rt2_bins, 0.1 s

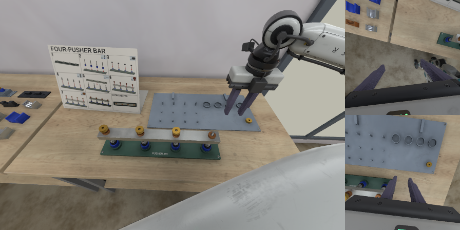R 353 -348 136, 0 1 -100, -41 -91 -1, 40. L 392 442 257, 0 0 -100, 0 -100 0, 128. Base. Head -20 50. Camera 142 -26 480, 60 -22 -77, -34 -94 0

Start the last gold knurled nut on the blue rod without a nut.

0 128 109 117 128 128 135 175 128 128 128 128 128 128 0 128 128 128 128 128
